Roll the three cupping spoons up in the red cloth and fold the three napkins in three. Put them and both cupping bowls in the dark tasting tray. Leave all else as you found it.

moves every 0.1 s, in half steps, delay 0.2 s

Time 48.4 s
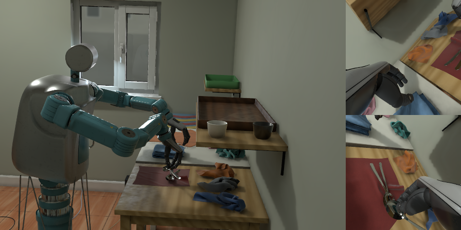C512 R503660715484597484595519525000t515539624i521551626m504551625e457614650 L514653793510599497404511526031t515477624i521430626m504430626e427606843

R516500526497530496500 L499500496
R515502524498528498500e507480548 L501500496
R515502522498526498500e508470545 L501500496
R513500520498524498500e506468542
R511500519498520498500e504472540 L500498498
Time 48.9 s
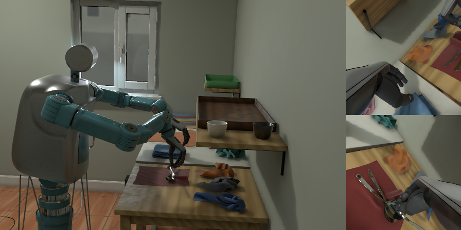C512 R507660722481597487598519497000t515540624i521551626m504551625e458612664 L514653792510599497404511526031t515477624i521430626m504430626e427606843

R510502517498518498500e501478536 L498500498
R510502513500516498500e500484532 L500500498
R508500511500512500500e498486527
R505498507500508500500e499488520
R501500506 L500500498
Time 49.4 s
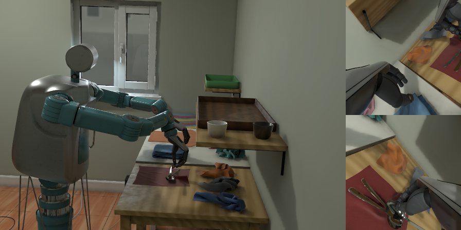C512 R510661727480597489596517478000t515540624i521551626m504551625e459605674 L514653791510599497404511526031t515477624i521430626m504430626e427607843

hold
R500500500500500500500
hold
hold
B501504500
B501517500
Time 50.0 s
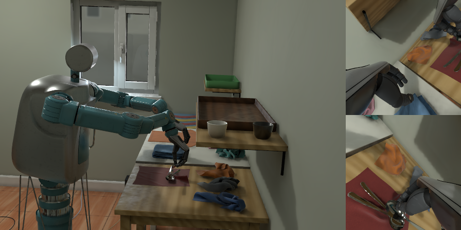C512 R511661728479597489595517475000t515540624i521551626m504551625e459604676 L514653791510599497404511526031t515477624i521430626m504430626e428607843

B500532500
B500539500
B500536500
B500523500
hold
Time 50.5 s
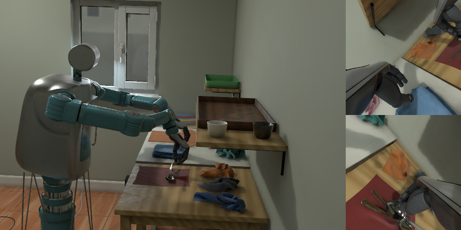C512 R511661740479597489595517475000t515540624i521551626m504551625e459604688 L515653803510599497404511526031t515477624i521430626m504430626e428607854

hold
hold
hold
hold
hold
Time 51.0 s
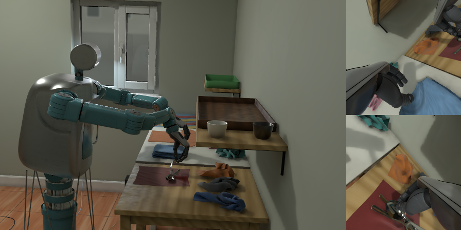C512 R512661745479597489595517475000t515540624i521551626m504551625e460604694 L515653808510599497404511526031t515477624i521430626m504430626e429607860

hold
R500506500
R500510500
R500514500
R500516500
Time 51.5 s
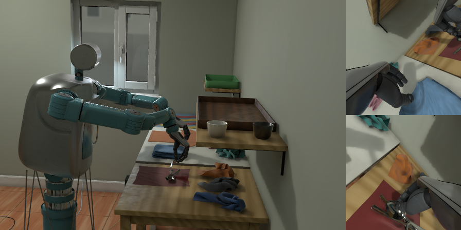C512 R512661745479597489595517475000t515540624i521551626m504551625e459604694 L515653808510599497404511526031t515477624i521430626m504430626e429607860

R500518500
R500518502
R502518502
R500518500
R500518498
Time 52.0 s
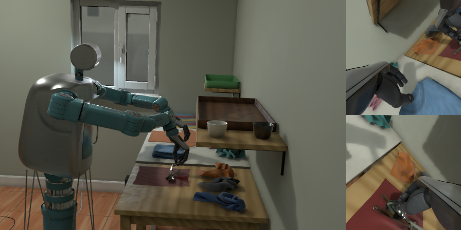C512 R512665745479597489595518475000t515540624i521551626m504551625e459606695 L515653808510599497404511526031t515477624i521430626m504430626e429607860

R500518500
R502514502
R502508502
R500504500
hold
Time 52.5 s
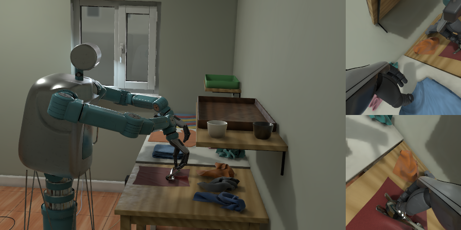C512 R512670745479597489595518475000t515540624i521551626m504551625e458608696 L515653808510599497404511526031t515477624i521430626m504430626e429607860

hold
hold
Rt501508497i500495498m500497499
Rt499500500i500499500m500499500
Rt500499500i500501500m500501500
Rt500499500i499502500m500502500
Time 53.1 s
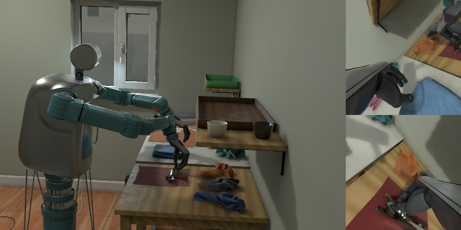C512 R512671745479597489595517475000t515539624i521551626m504551626e458609696 L515653808510599497404511526031t515477624i521430626m504430626e429607860

Rt500499500i500502500m500503500
Rt500499499i500508501
Rt501493499i500513500m500509499
Rt501489499i500519498m500511499
Rt500493500i500512498
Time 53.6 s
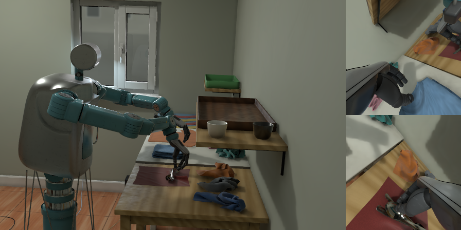C512 R512671745479597489595517475002t515536625i521551626m504554626e458609696 L515653808510599497404511526031t515477624i521430626m504430626e429607860

Rt500498500i501504499
Ri500499501
hold
Ri500499500
hold
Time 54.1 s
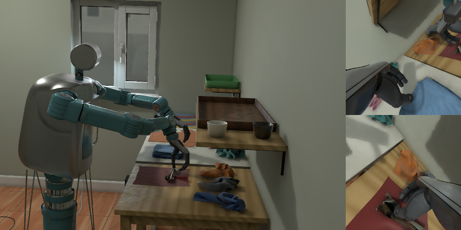C512 R512671745479597489595517475022t516528624i521566625m504565625e458609696 L515653808510599497404511526031t515477624i521430626m504430626e429607860

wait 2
R500484498502498498500t499495500i500505500m500505500 L502502498t500499500i500501500m500501500
R501468496503496494500 L505504493500500502500
R503462490507494489500 L508506485
R504468487507494489500t500499500 L509508479503500504500
R505480477505492491500 L508510471
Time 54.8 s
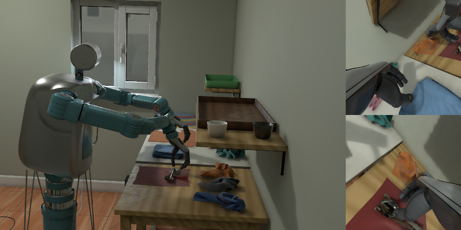C512 R512667745482598490596516476029t515525624i521568625m504569625e459608693 L515654808510599497404510526030t515476624i521431626m504431626e429607860

R508490469505492493500 L509510462500502502500
R509496460505492495500e506496443 L510510452
R510498452503492495500 L510510444500502502500
R511498446503492495500 L510512440502502502500
R512498442503492494500 L509512436
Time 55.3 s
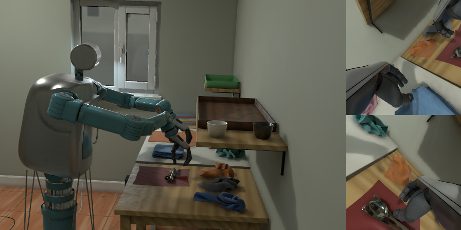C512 R514663739490599494598509484031t515524624i521570625m504570625e461607680 L518656799508600498404508527030t515476624i521431626m504431626e435611854

R512498440505492493500 L509512434500502502500
R510500440505494495500 L507512434
R508500444503494495500 L507512436500502502500
R505502451503492495500 L506514441
R506504455503494495500e487496451 L506516445500502502500
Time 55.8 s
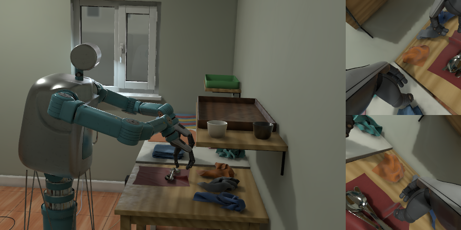C512 R517662724496600497599504491031t515524624i521570625m504570625e459608662 L520659782506600498404506529030t515476624i521431626m504431626e444616844

R504510459501494496500 L504520445
R505514461501496496500 L507522447500502502500e523508460
R503520465501496496500 L505524451
R504520469501496496500 L504518457
R501518476 L503518463500502500500
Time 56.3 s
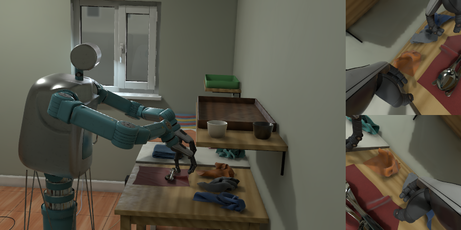C512 R518664712500600499600500497031t515524624i521570625m504570625e456608650 L521664767503600499405504531030t515476624i521431626m504431626e451620833

R500514482500498498500 L502514473
R502510486500498498500 L501510480
R501506494 L500506488500500502500
hold
hold
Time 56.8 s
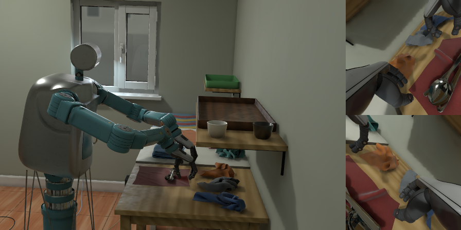C512 R519668706503600500600497499031t515524624i521570625m504570625e453610645 L522668759503600499405503532030t515476624i521431626m504431626e453622826

R500500500
hold
R500502500 L500502500
R500508500 L500508500
R498514502 L500514500
R499518504 L502518500
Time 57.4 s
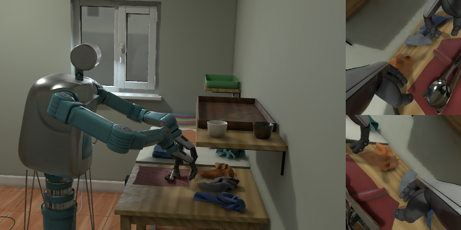C512 R519669706503600500600497499031t515524624i521570625m504570625e453610645 L522669758502600499405502532030t515476624i521431626m504431626e454622825

R499520504 L502520500
R498518502 L502520498
R498516502 L500516498500500498500
R498514502 L500512500
R498510502500500502500 L500508500
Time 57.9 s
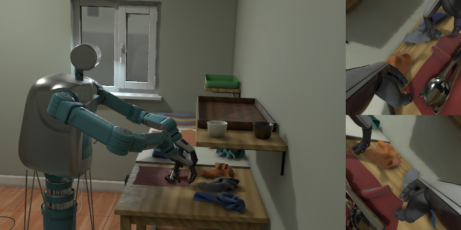C512 R519673706503600500600497499031t515524624i521570625m504570625e452613646 L523673758502600499405502532030t515476624i521431626m504431626e453624824

L502504500
hold
hold
L500500500
hold
R500502500 L500502500
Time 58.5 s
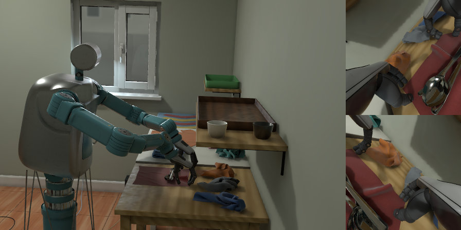C512 R518675707502600500600498499031t515524624i521570625m504570625e452614647 L523675758503600499405503532030t515476624i521431626m504431626e453625823

R500504500 L500504500
R500506500 L500506500
R500508500 L500508500
hold
R500506498 Lt500499500
hold
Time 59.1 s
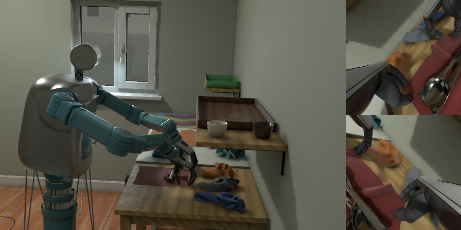C512 R518675707502600500600498499031t515524624i521570625m504570625e452614647 L523675758503600499405503532030t515476624i521431626m504431626e453625823

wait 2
Rt500504500i500496500m500496500 Lt500496500i500506500m500505500
hold
Ri500496500m500496500 Lt500495500i500506500m500506500
Rt500504500i500496500m500496500 Lt500495500i500506500m500506500
Ri500496500m500496500 L500506502t500495500i500506500m500506500
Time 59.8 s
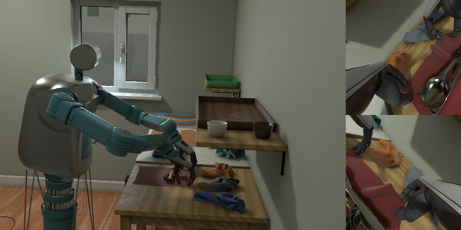C512 R518675707502600500600498499025t515526624i521566625m504567625e452614647 L523675758503600499405503532024t515475624i521436626m504436626e453625823

Rt500504500i500496500m500496500 Lt500494500i500507500m500506500
Rt500504500i500496500m500496500 Lt500494500i500507500m500506500
Rt500505500i500496500m500496500 Lt500493500i500507500m500506500
Rt500505500i500496500m500495500 Lt500493500i500507499m500506500
R502506500t500505500i500496500m500495500 L502508502t500492499i500507498m500506499
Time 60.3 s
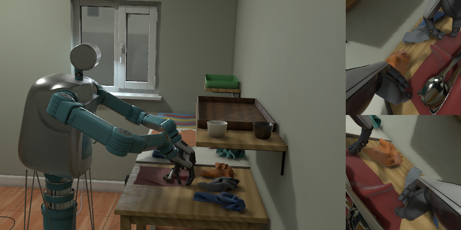C512 R518675707502600500600498499017t515529624i521561625m504561625e452614647 L522675758503600499405503532011t515471625i521445626m504444626e453625823

Rt500506500i500495500m500495500 Lt500491499m500506499
Rt501506500i500495500m500495500 Lt500492499
R502506498t501506500i500495500m500495500 Lt500493499
Rt501507500i500495500m500495500 Lt500492499m500501500
Rt500507499i500495499m500495500 Lt501491499
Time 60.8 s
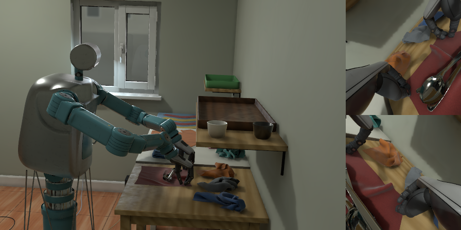C512 R518675707502600500600498499004t515534625i521554625m504554625e452614647 L523675758503600499405503532000t515463625i521452625m504453625e453625823

Rt500508499i500495499m500496500
Rt500508499 Lt501492497m500502499
Lt502485495i499507498m500504498
R502506498m500498499 L502506500t502478491i498512495m501507496
Rt501513495i499492497m500495498 Lt503477491i498514494m501507496
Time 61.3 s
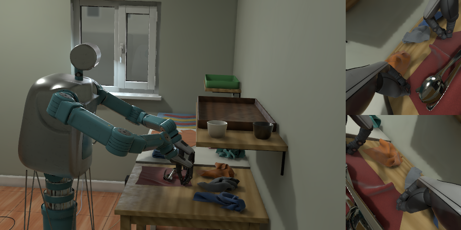C512 R518675707502600500600498499000t515540626i522550626m504548626e452614647 L523675758503600499405503532000t515460625i522451625m504453626e453625823

Rt502520491i498487494m501493496
Rt503522490i498485494m501493496
Rt503521491
hold
hold
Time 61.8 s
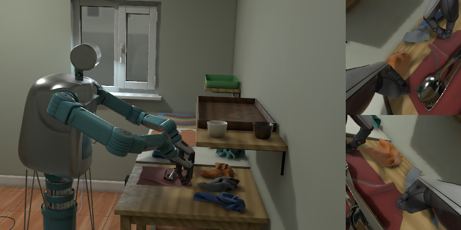C512 R518675707502600500600498499000t514543624i518551626m505546625e452614647 L523675757503600499405503532000t514459625i519452625m505454625e453625823

hold
R500506500
hold
hold
R500506498500500500500
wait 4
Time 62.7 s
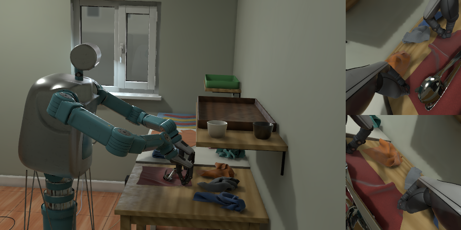C512 R518675707502600500600498499000t514542624i517551625m505546625e452614647 L523675757503600499405503532000t514459625i519452625m505454625e453625823

hold
hold
hold
hold
hold
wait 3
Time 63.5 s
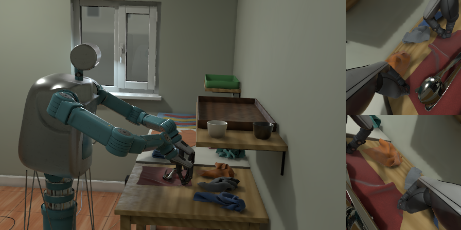C512 R518675707502600500600498499000t514542624i517551625m505546625e452614647 L523675757503600499405503532000t514459625i519452625m505454625e453625823

hold
hold
hold
hold
hold
hold
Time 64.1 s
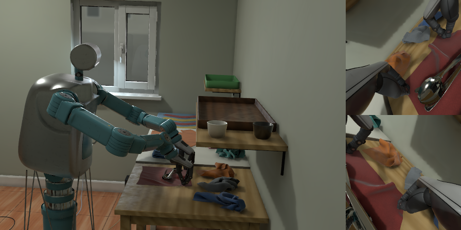C512 R518675707502600500600498499000t514542624i517551625m505546625e452614647 L523675757503600499405503532000t514459625i519452625m505454625e453625823

hold
hold
hold
hold
hold
hold
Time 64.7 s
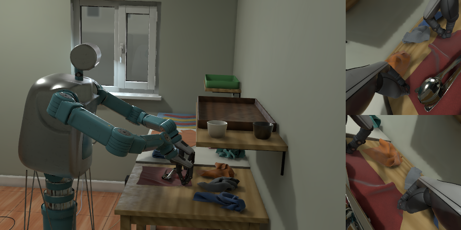C512 R518675707502600500600498499000t514542624i517551625m505546625e452614647 L523675757503600499405503532000t514459625i519452625m505454625e453625823

hold
hold
hold
hold
hold
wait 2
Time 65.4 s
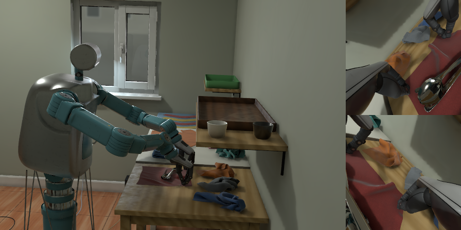C512 R518675707502600500600498499000t514542624i517551625m505546625e452614647 L523675757503600499405503532000t514459625i519452625m505454625e453625823

hold
hold
hold
hold
hold
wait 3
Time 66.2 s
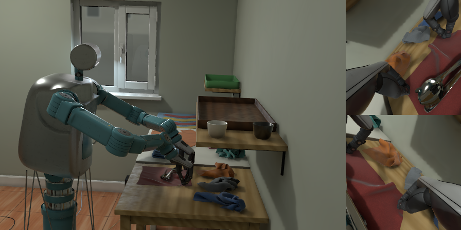C512 R518675707502600500600498499000t514542624i517551625m505546625e452614647 L523675757503600499405503532000t514459625i519452625m505454625e453625823

R500502498 L500500502
R500498498500500498500 L499496504
R498492498 L498492502500500498500
R498488498500500498500 L498488500t504477491
R498486498500500498500 L498486500
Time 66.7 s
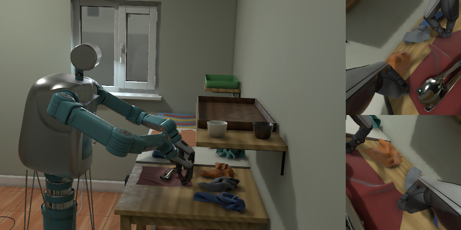C512 R518675707503600500600497499000t514542625i517551625m505546625e452614646 L523675758503600499405503532000t514459625i519452625m505454625e453625824

R498486498500500498500 L498486502500500498500
R498488500500500498500t501501500i504499500m499503500 L498490502t501498499i502497500m499495500
R500492500i504500500m499504500 L498492502t501499499i502497501
R500496500t501502499i503499499m500503500 L500496500i502497501m499496501
Rt501508497i500495498m500500499 Lt501496498i501499500m500499500
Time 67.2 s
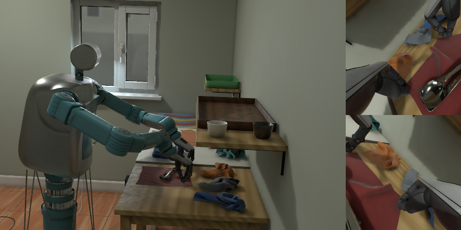C512 R518671706505600500600495499000t514541625i520551626m504548625e452613645 L522671758505600499405505531000t514460625i520451625m504452625e452624825

hold
Rt501505499i500496499 Lm500501500
Rt501504499i500496499m501500500 Lt501495499i500499500m500501500
hold
Rt500503499i499497499 Li500498500
Lt501496499
Ri500497499m499500500 Lt501497499i500497501
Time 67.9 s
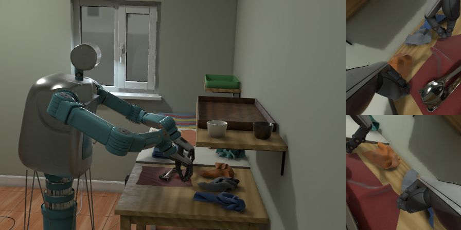C512 R518671706505600500600495499000t515543624i522552626m505550625e452613645 L522671758505600499405505532000t513460624i521452625m504450625e452624825

hold
Li501498500
Rt500503499 Lt501496499
Ri499498499
Lt501497499i500498500
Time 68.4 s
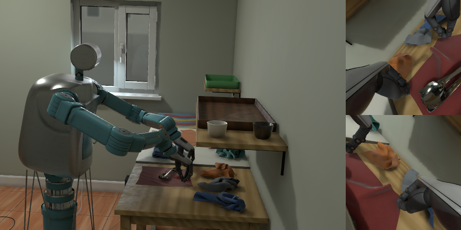C512 R518671706505600500600495499000t515543624i522552626m504550625e452613645 L522671758505600499405505532000t513460624i522451625m504450625e452624825

hold
Ri500497499
Lt501496499i500498500
hold
hold
hold
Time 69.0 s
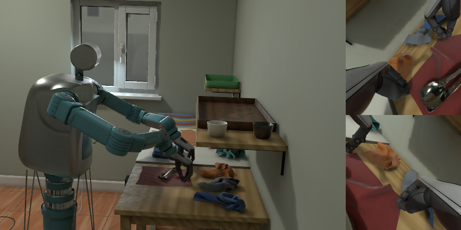C512 R518671706505600500600495499000t514543624i522552626m504550625e452613645 L522671758505600499405505532000t513460624i521451625m504450625e452624825

hold
Lt501497499
hold
hold
Lt501496499
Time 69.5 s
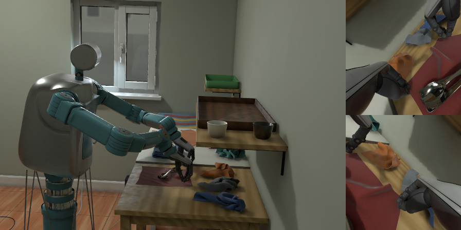C512 R518671706505600500600495499000t514543624i522552626m504550625e452613645 L522671758505600499405505532000t513460624i521451625m504450625e452624825

hold
hold
hold
Lt501497499
hold
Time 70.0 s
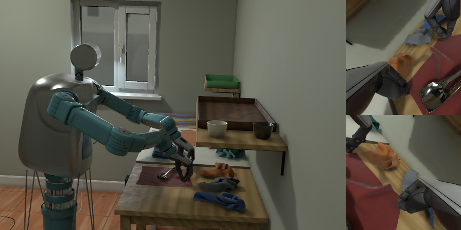C512 R518671706505600500600495499000t514543624i522552626m504550625e452613645 L522671758505600499405505532000t513460624i521452625m504450625e452624825

hold
Lt501496499
Li501498500
hold
Li501497500
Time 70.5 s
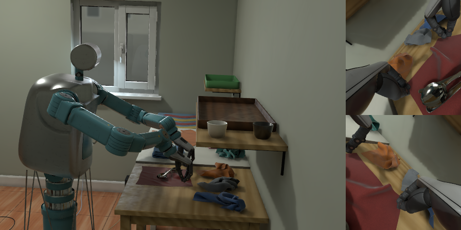C512 R518671706505600500600495499000t514543624i522552626m504550625e452613645 L522671758505600499405505532000t513460624i521452625m504450625e452624825

Lt501497499
hold
hold
hold
Lt501496499i500498500
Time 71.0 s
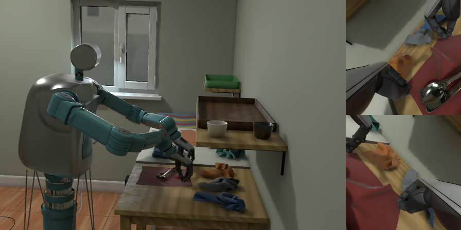C512 R518671706505600500600495499000t514543624i522552626m504550625e452613645 L522671758505600499405505532000t513460624i522452625m504450625e452624825

hold
hold
hold
Lt501497499
Li500497500
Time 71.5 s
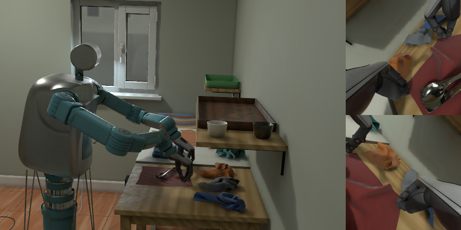C512 R518671706505600500600495499000t514543624i522552626m504550625e452613645 L522671758505600499405505532000t513460624i522452625m504450625e452624825

hold
Lt501496499
Li501498500
hold
Li501497500
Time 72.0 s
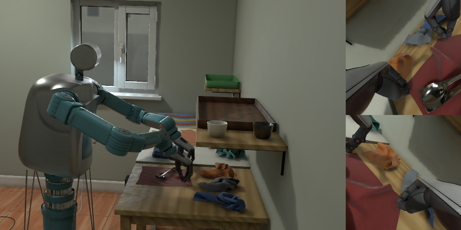C512 R518671706505600500600495499000t514543624i522552626m504550625e452613645 L522671758505600499405505532000t513460624i521452625m504450625e452624825

Lt501497499
hold
hold
hold
Lt501496499i500498500
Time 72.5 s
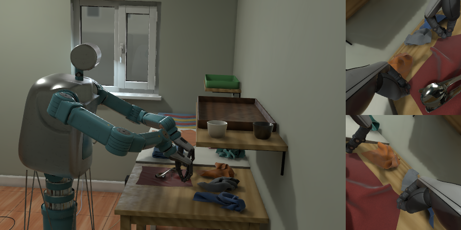C512 R518671706505600500600495499000t514543624i522552626m504550625e452613645 L522671758505600499405505532000t513460624i522452625m504450625e452624825

hold
hold
hold
Lt501497499i501497500
hold
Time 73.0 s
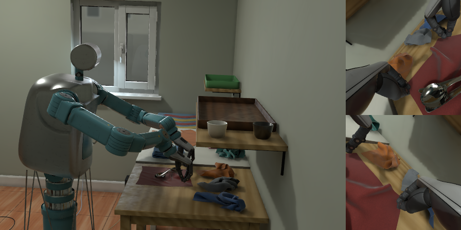C512 R518671706505600500600495499000t514543624i522552626m504550625e452613645 L522671758505600499405505532000t513460624i522452625m504450625e452624825

hold
hold
Lt501496499
Li500498500
hold
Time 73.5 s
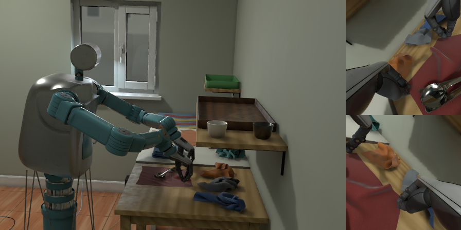C512 R518671706505600500600495499000t514543624i522552626m504550625e452613645 L522671758505600499405505532000t513460624i522452625m504450625e452624825

hold
Lt501497499i500497500
hold
hold
Ri500498499
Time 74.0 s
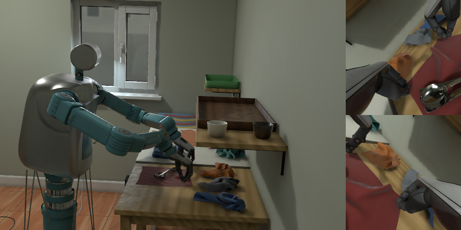C512 R518671706505600500600495499000t514543624i522552626m504550625e452613645 L522671758505600499405505532000t513460624i522452625m504450625e452624825

Lt501496499
Rt500503498
Ri499497499m500499500
Lt501497499
hold
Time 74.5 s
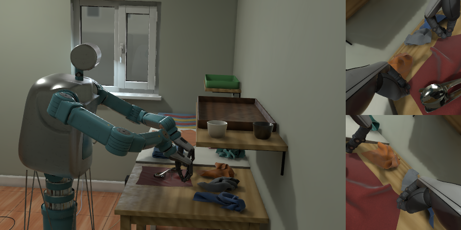C512 R518671706505600500600495499000t515543624i522552626m504550625e452613645 L522671758505600499405505532000t513460624i521452625m504450625e452624825

hold
hold
Lt501496499
hold
hold
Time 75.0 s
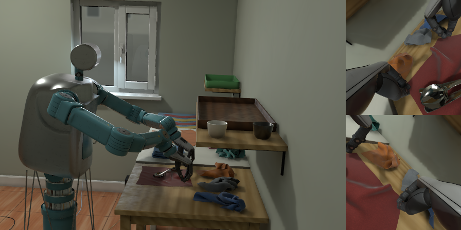C512 R518671706505600500600495499000t514542624i522552626m504549625e452613645 L522671758505600499405505532000t513460624i521452625m504450625e452624825

Lt501497499
Li501497500
hold
hold
Lt501496499
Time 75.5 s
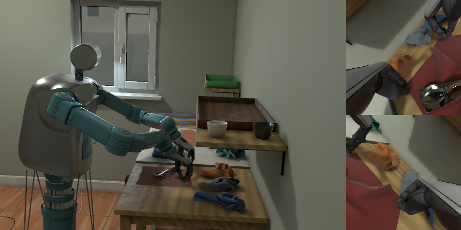C512 R518671706505600500600495499000t514542624i522552626m504549625e452613645 L522671758505600499405505532000t513460624i522452625m504450625e452624825

Li500498500
hold
Lt501497499i501497500
Li501497500
hold
